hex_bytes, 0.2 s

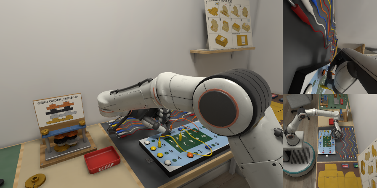R 119 376 641, 82 52 -24, 27 1 96, 0, tips 25 52 155, 26 77 157, 9 62 94, -14 60 84, -31 58 76. Base. Camera 419, -1 31 95, 100 3 0

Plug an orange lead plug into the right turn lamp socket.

81E7FF7E08098297F2FFF800800800800800800800800800800800800800800800800800800
